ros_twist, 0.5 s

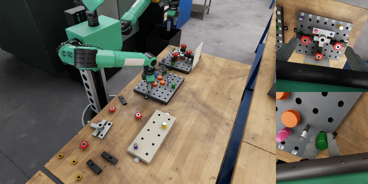R 533 -3 68, 0 0 -100, 75 -66 0, 23. L 386 453 286, 0 -1 -100, -18 98 0, 110. Base. Camera 1070 -684 824, -50 54 -67, 75 66 -4

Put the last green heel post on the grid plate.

right_twist: {linear: {x: 0.000, y: -0.002, z: -0.025}, angular: {x: 0.01, y: 0.01, z: 0.00}}
right_gripper: {position: 0.000}
left_twist: {linear: {x: 0.000, y: 0.000, z: 0.000}, angular: {x: 0.00, y: 0.00, z: 0.00}}
left_gripper: {position: 0.110}
cmd_vel: {linear: {x: 0.000, y: 0.000}, angular: {z: 0.000}}
